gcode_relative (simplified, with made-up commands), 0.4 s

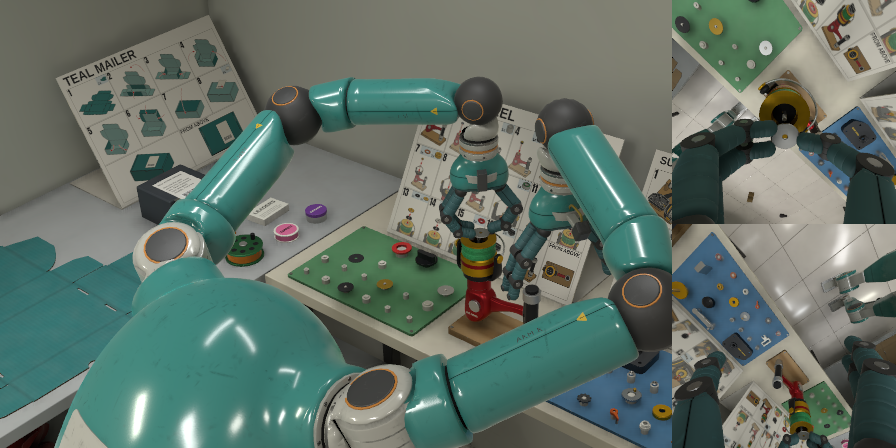R 482 -156 254, 1 0 -100, -90 43 0, 126, tips 0 -75 146, 12 74 147, -12 74 147. L 554 71 193, 0 0 -100, 79 -61 0, 19, tips 0 21 130, 12 -15 131, -12 -15 130. Base. Camera -537 -1011 1153, 51 69 -52, 77 -63 -8

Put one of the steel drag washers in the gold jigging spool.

T2 G91 G1 X4.1 Y6.7 Z-4.7 A0.0 B0.0 C0.0 S4.3
